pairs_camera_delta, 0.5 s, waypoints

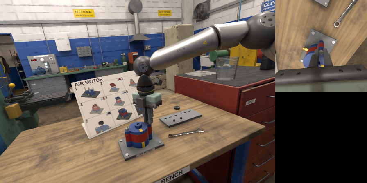R 45 120 527, 10 95 29, 77 11 -62, 12. Base. Camera 377, -11 -95 -29

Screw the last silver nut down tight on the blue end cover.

rotation rx=+3.2 ry=+30.5 rz=+9.5 grip=-12
